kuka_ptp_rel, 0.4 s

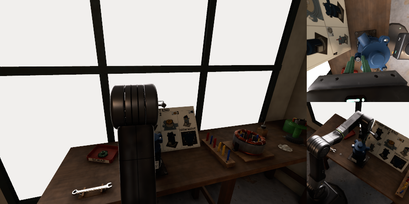R joints -3 26 64 0 90 86, 565 -42 982, 0 0 -100, -99 -11 0, 21. Torso joints 264. Base. Camera -76 -9 1350, 95 -9 -30, -10 -100 0

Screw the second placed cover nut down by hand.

PTP_REL {A1 0.09, A2 0.09, A3 -0.25, A4 0.11, A5 0.32, A6 -49.95}
